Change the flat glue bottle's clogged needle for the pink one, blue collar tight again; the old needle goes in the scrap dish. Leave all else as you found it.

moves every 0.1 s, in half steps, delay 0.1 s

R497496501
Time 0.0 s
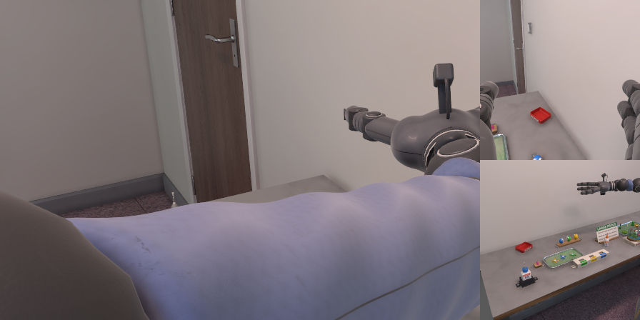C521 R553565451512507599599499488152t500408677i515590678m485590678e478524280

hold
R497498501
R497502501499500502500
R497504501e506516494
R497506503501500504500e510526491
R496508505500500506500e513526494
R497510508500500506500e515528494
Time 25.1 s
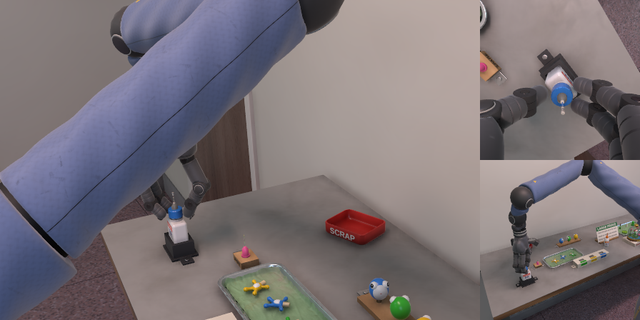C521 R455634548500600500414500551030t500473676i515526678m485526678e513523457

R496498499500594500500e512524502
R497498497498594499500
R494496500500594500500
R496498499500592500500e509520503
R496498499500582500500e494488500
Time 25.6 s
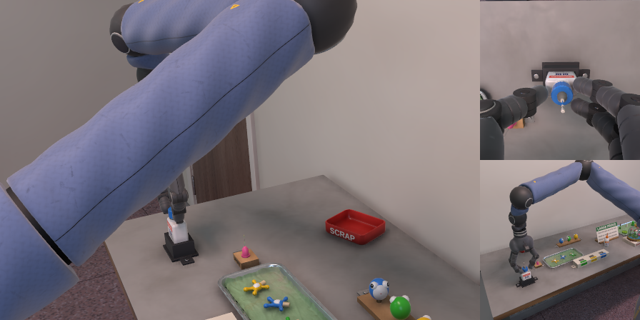C521 R455634547500600500495500600030t500473676i515526678m485526678e515529457

R496498501500570500500e479456495
R494496500500544500500e479458493
R496496499500516500500
hold
hold
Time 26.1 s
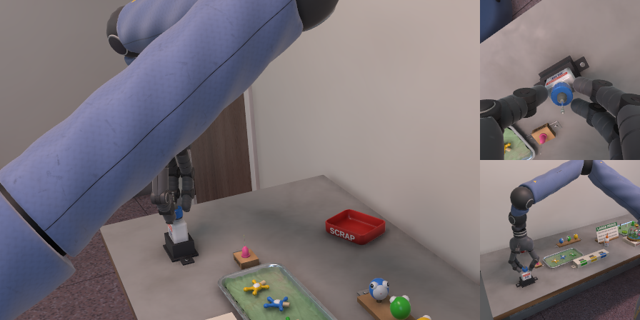C521 R455634547500600500522500597030t500473676i515526678m485526678e512522457

R498498499500494500500i500499500m500499500e496492499
R498498499500488500500t500503500i500496500m500496500e489478496
R496498499500482500500e485472495
R498498499500478500500t500503500i500496500m500496500
R498498499500470500500t500503501i500496500m500496500e494490498
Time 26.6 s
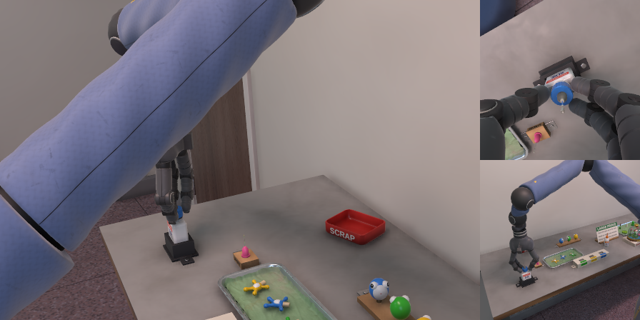C521 R455634547500600500507500600023t500476676i515522678m485521678e509516456

R498498499500462500500t500503501i500496500m500496500
R498496499500448500500t500504500i500496500m500496500
R498496499500434500500t500501500i500499500m500499500
R498496499502420501500t500509497i500493498m500494498
R498498499502408501500t500518493i500487495m500487495
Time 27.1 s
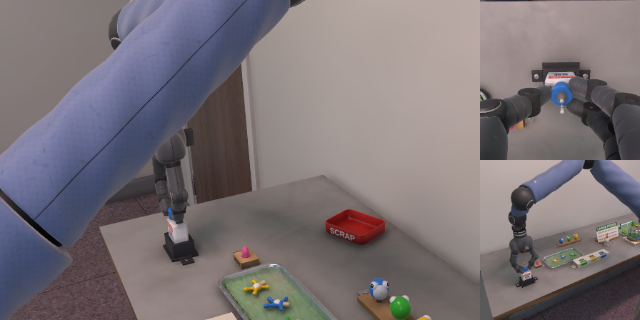C521 R455634547499600500455500589019t500478677i515520678m485519678e507513455

R500496500501404498500t500524489i500482493m500482493
R497496501501404498500i500482493e482478502
R497496501500402500500t500523490i500481493m500482493
R497496501500402500500t500522490i500480492e479476499
R497496501503404499500
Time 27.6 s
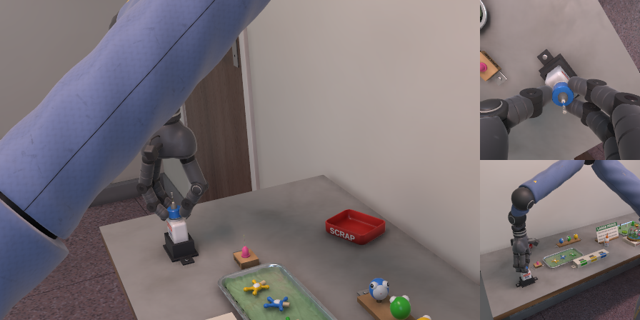C521 R456634548499600500400499507015t500481676i515519678m485518678e502507455

R497496501503404499500e477474499
R497496501500404500500
R497496501500402500500e474476502
R496498501503404499500
R496496501503404499500e475474500
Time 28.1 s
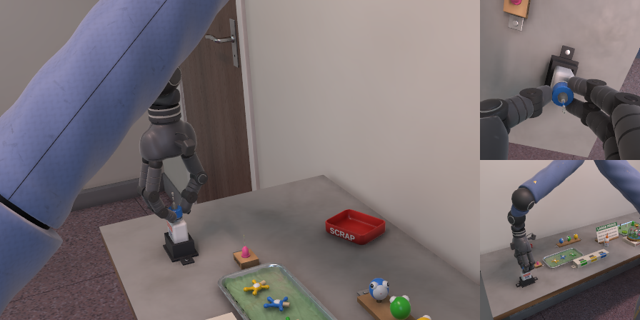C521 R455634548500600500428500431015t500481676i515519678m485518678e495499454

R496496501500404500500
R496496501500402500500e470474502
R496498499502404501500
R496496499503402499500e468474500
R496496499503404499500
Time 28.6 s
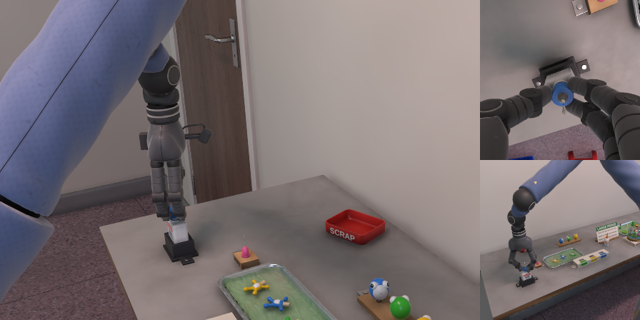C521 R455634548500600500522500403015t500480676i515519678m485518678e486491454

R494496498502402501500e468476502
R496498499500402500500
R496496499500400500500
R496496499502400501500e463478502
R497496497502398501500
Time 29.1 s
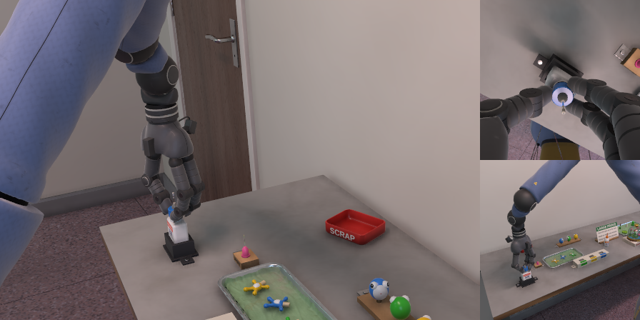C521 R455634548500600500593500462015t500481676i515519678m485517678e475484455

R497496497502400501500
R497498497502402501500
R499498497502416501500e504504501
R498498499500438500500e538522500
R500498500500468500500
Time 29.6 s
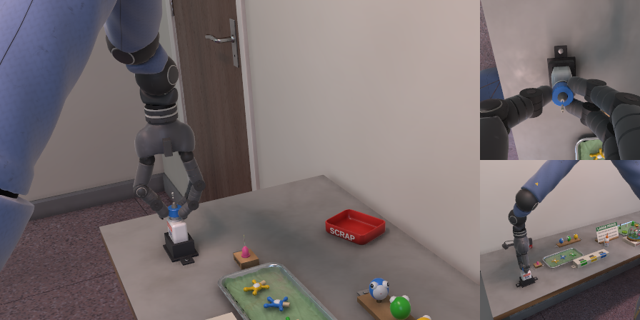C521 R455633548500600500594500534015t500481676i515519678m485517678e473482454

Re512510502
hold
hold
hold
R498486499e509504499
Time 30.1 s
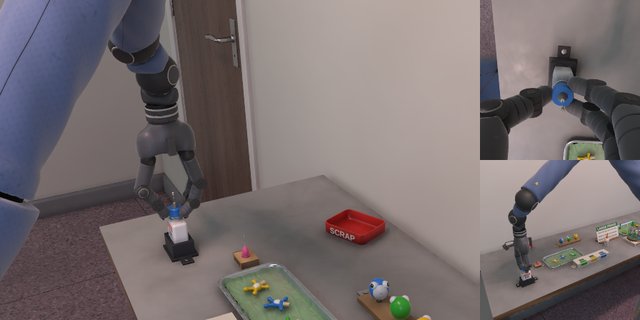C521 R455633548500600500593500537015t500481676i515519678m485517678e474483454

R498476499e517504493
R498474499e520506492
R496478499e516508495
Re511508499
R496494501
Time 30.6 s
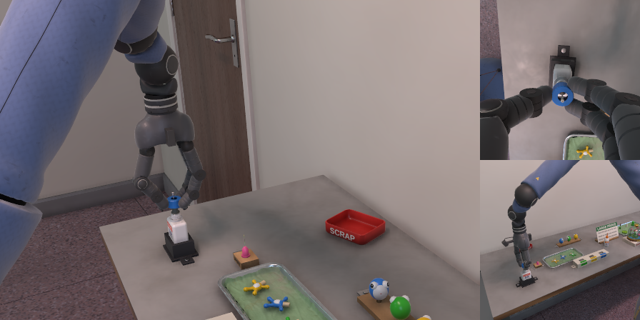C521 R455628548499600500593501537015t500481676i515519678m485517678e477483451

hold
R498498499
hold
hold
R498478499e515506494
R499458502e528510486
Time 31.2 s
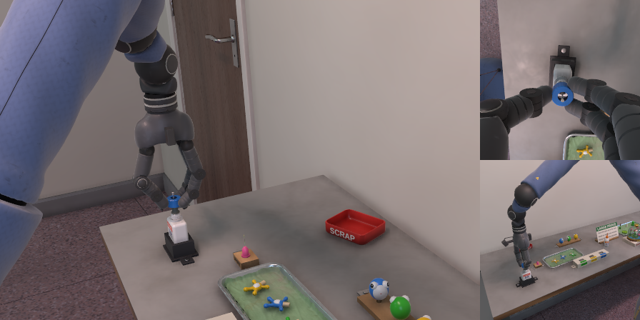C521 R455628547500600500593501537015t500481676i515519678m485517678e479483450

R516450510e538520487
R535454520e531518496
R560472535e514516509
R578490545e505518523
R576510543e507524530
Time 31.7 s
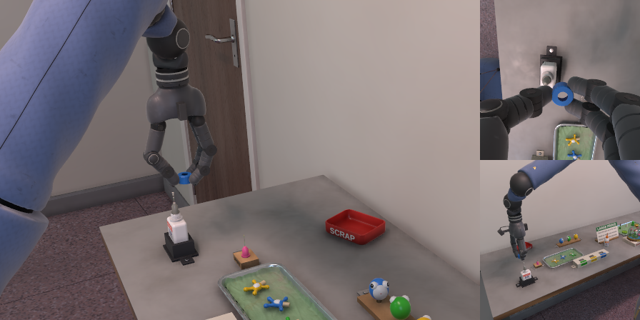C521 R465618553499600500593501537015t500481676i515519678m485517677e485487450

R566526537501498498500e510530533
R542550525
R523570514
R507584504
R500586500e540560530
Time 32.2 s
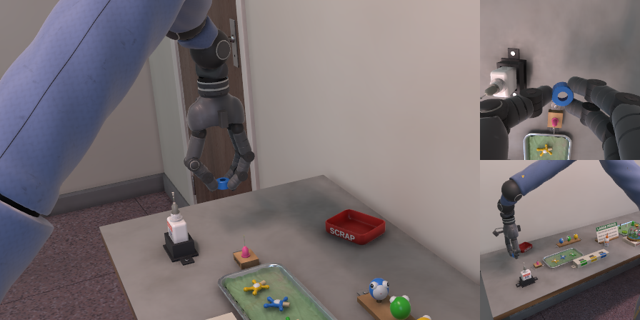C521 R479631561499600499592501538015t500481676i515519678m485517677e489497458

R498574499e549566525
R498560499e535554520
R496542499
R494526498
R496510499t500521491
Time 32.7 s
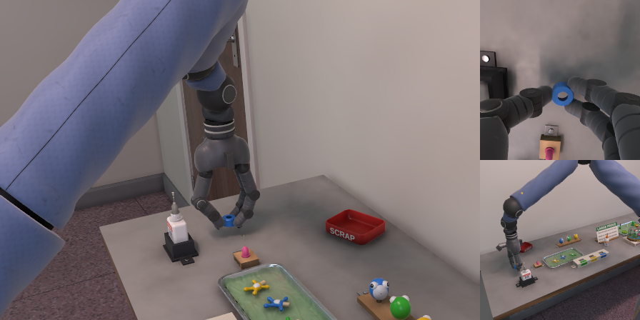C521 R479649561500600500592501538015t500480676i515519678m485517677e496508463

hold
hold
hold
R497500501t500518493i500483493m500486494
R496504499t500516494i500485494m500488495
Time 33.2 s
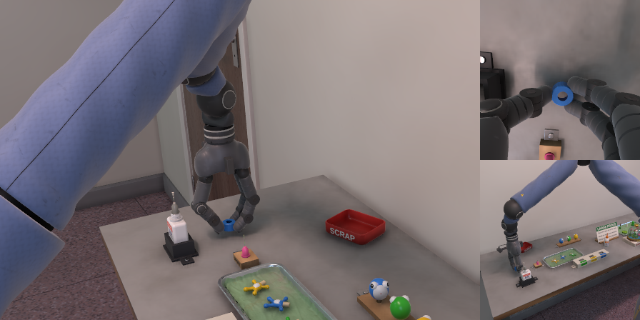C521 R479650561500600500592500538015t500480676i515519678m485516677e497509463

R496508499500502500500t500514495i500486495m500489496
R498508499t500513495i500487495m500491497
R498508499t500513495i500488495m500492497
R498508499t500512495
R498508499t500512496m500492497
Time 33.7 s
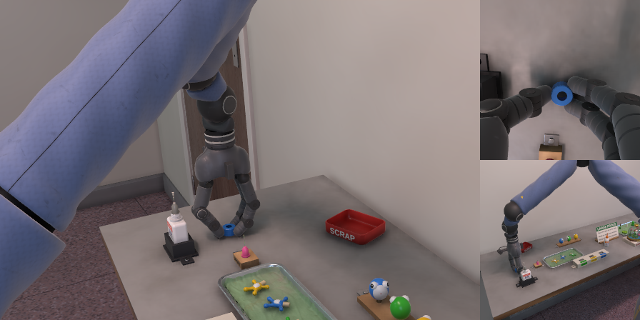C521 R479653561499600500593501537016t500479676i515519678m485517677e497510464

R498496499t500511496i500489496m500493497
hold
hold
hold
hold
hold
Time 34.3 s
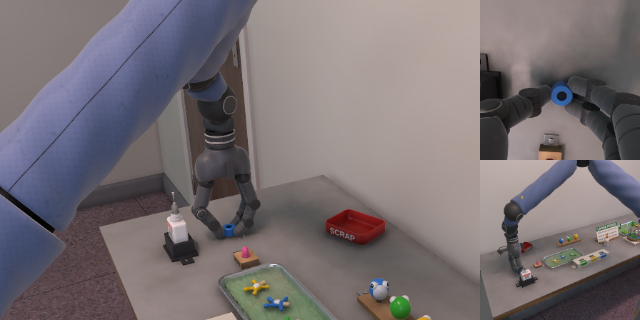C521 R479653561499600500593501537016t500479676i515519678m485517677e497510464

Rt500507498i500493498m500496499
Rt500501500i500499500m500499500
Rt500499500i500501500m500501500
Rt500498500i500502500m500502500
Rt500497500i500503500m500504500
Rt500495500i500505500m500506500
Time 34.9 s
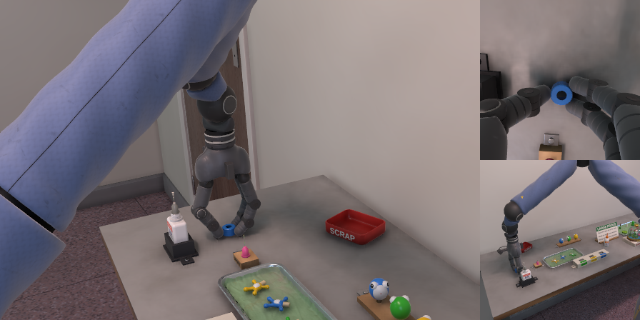C521 R479653561499600500593501537023t500476677i515522678m485520678e497510464

Rt500495499m500507500
Rt500497500
hold
Rt500501500
Rt500501500
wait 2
R497496501
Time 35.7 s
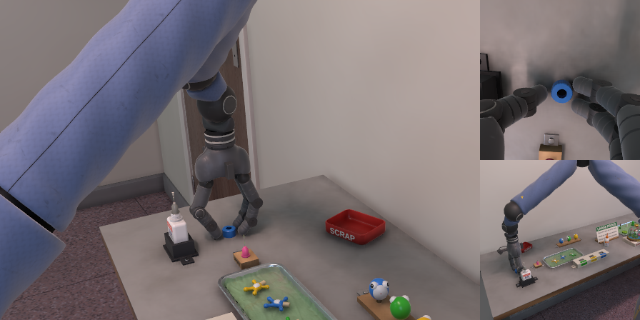C521 R479653561499600500593501537031t500473677i515525678m485526678e497510464

R496488499
R496472499504500499500
R498452499508502496500
R499430497510504495500
R495414496514506496500
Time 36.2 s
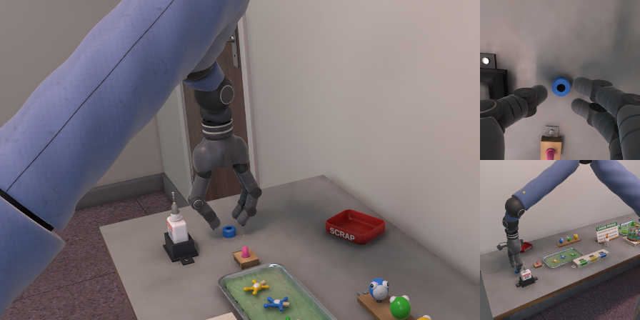C521 R479643561502600505593497536031t500473677i515526678m485526678e497505458

R494406498516506495500
R489408494516506495500
R479422489516506495500e497460446
R462438481519506494500
R444458473523508493500
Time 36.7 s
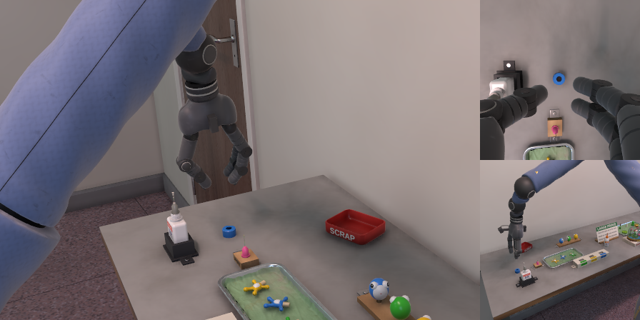C521 R474621559507597522595486529031t500473677i515526678m485526678e497492441

R430476464526510492500
R419490458528510491500
R420506461526508492500e489484488
R440524471518506496500e490496509
R461540483511504498500e499512523
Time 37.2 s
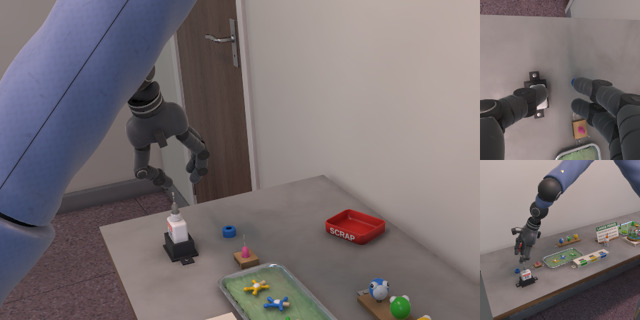C521 R455621549518588544595473515031t500473677i515526678m485526678e494487436

R485548493e508522528
R497544497
R497534497
R496520499
R496506499
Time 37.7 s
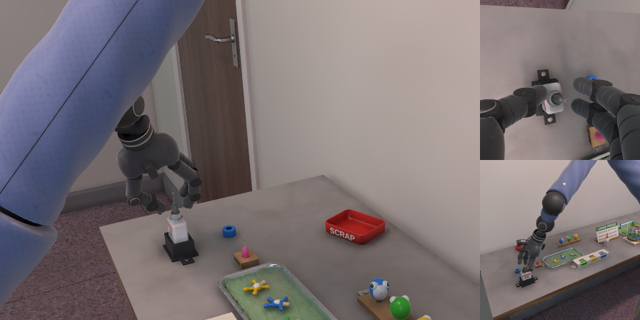C521 R454631549518588545595473515031t500473677i515526678m485526678e496491442

hold
hold
hold
R499498502t500505500i500495500m500496501
hold
R500498500t500505500i500495500m500496500
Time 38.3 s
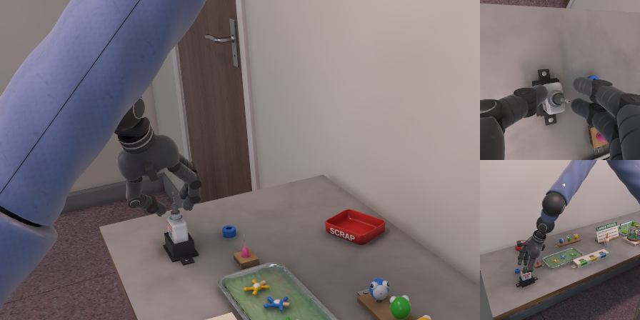C521 R454631549518588545595473515027t500475677i515524678m485525678e496492442

Rt500505500i500495500m500494500
Rt500505500i500495500m500494500
Rt500505500i500495500m500495500
Rt500505500i500495500m500494500
Rt500505500i500495500m500494500
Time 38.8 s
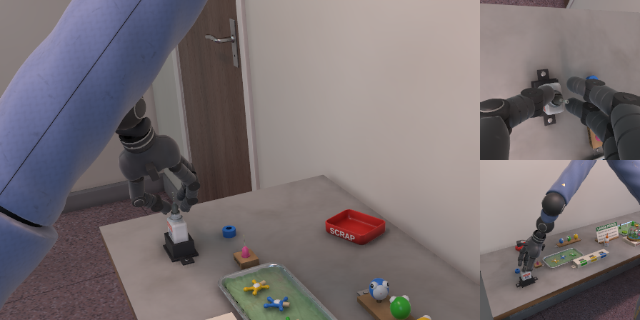C521 R455631549518588545595473515011t500483677i515516678m485517678e496492442

Rt500505500i500495500m500494500
Rt500501500i500495500m500494500
Ri500495500m500499499
Rt500503498i500499499m500497498
Rt500508497i500498498m500495497
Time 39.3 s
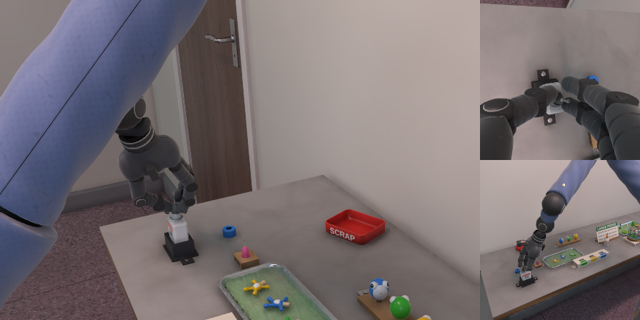C521 R455631549518588545595473515003t500485677i515509678m485513679e496492442

Rt500511496i500496497m500491497
Rt500511496i500495498m500490497
Rt500509496m500490496
Rm500488496
R497494501t500507497m500488495
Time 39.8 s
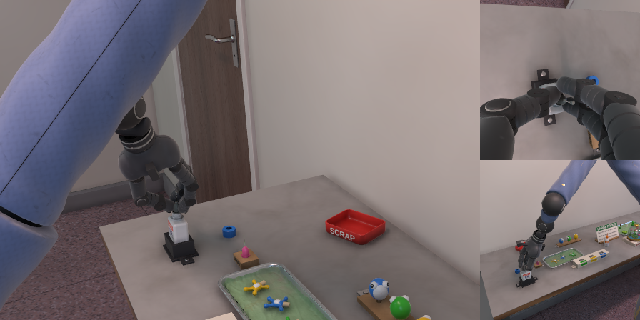C521 R455631549518588545595473515000t500489676i515505675m485514679e496492442

R496486501
R496480499
R496480499
R498482499
hold
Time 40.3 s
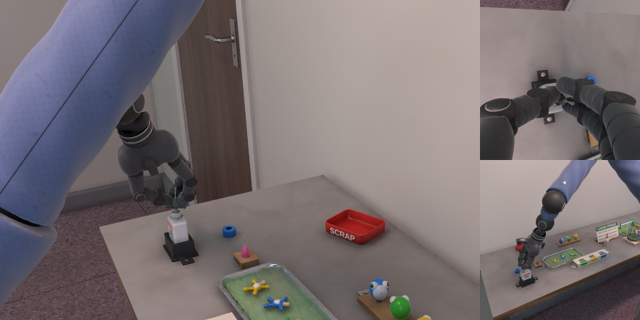C521 R454628549518588545595473515000t500489676i515504675m485514679e496490440

hold
hold
hold
R498480499
R500462500500502500500e497484478
R517452499499504502500e500484468
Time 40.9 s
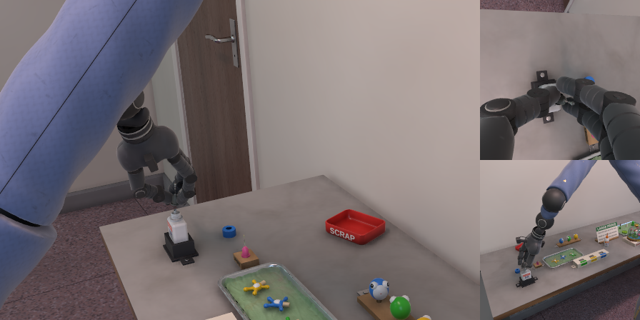C521 R455625549518588545595473515000t500489676i515504675m485514679e495488437

R537456502499508502500
R566472505499512502500
R587490506499516504500e556538472
R597498507501520504500e570556473
R597500505501520504500
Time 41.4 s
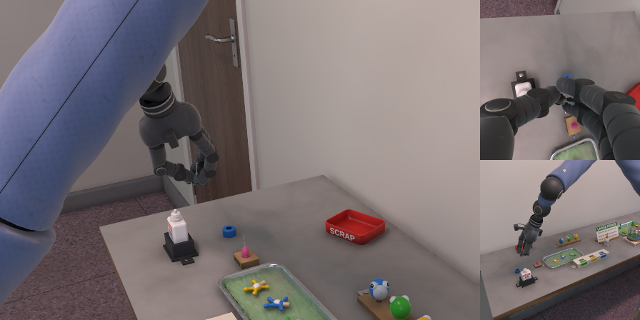C521 R472617550520589542597476504000t500489676i515504675m485514679e505493428

R595498505499518502500e554550478
R593494506499518502500e557556481
R595498507499520502500
R597498505499520502500
R597496505499520502500
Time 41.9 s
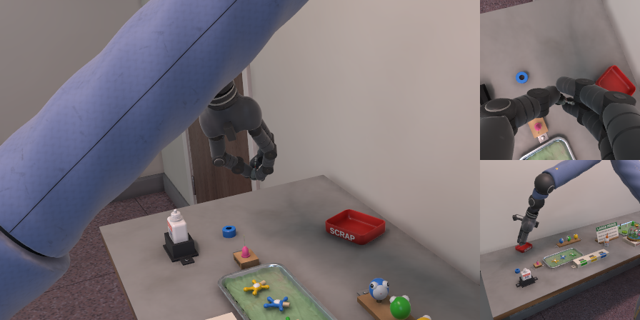C521 R503618551524590537597481485000t500489676i515504675m485514679e517504422

R595496507501518503500e541550486
R595496507501518503500e542554489
R597500505499520504500
R589504505499518502500
R577512505499516502500
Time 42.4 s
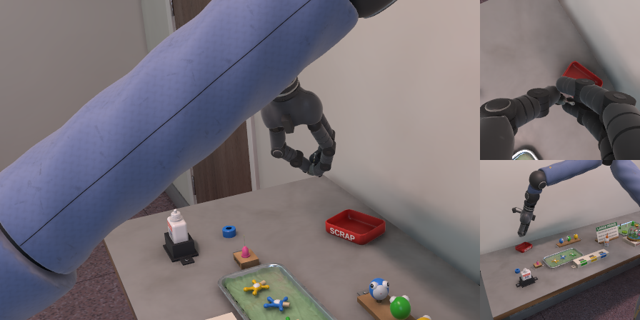C521 R530618553526591532594485468000t500489676i515504675m485514679e525514420

R563528502499514502500
R547546503500510500500t500506498m500487495
R528560503503506499500e531560508
R513566500e533568507
R503562497e525552508
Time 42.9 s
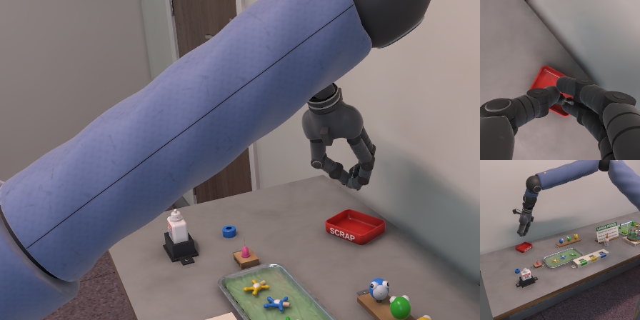C521 R542631554527592530591487461000t500488676i515504675m485513679e531526422

R496552499
R494534500
R496524499500500500500
R498510499
hold
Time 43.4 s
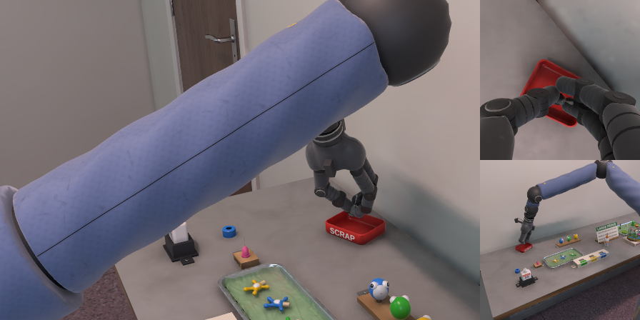C521 R542642553527592530591486461000t500488677i515504675m485513679e533531424

hold
hold
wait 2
R499500502
R501504504
R501506504
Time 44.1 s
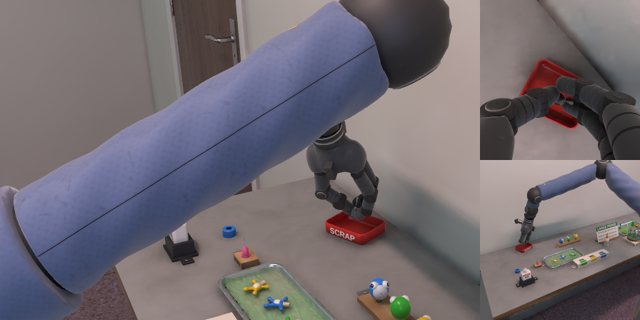C521 R542643554527592530591486461000t500488677i515504675m485513679e533532424

R499508504
R497506501
R497506501
R497506501
R498506499e508522503
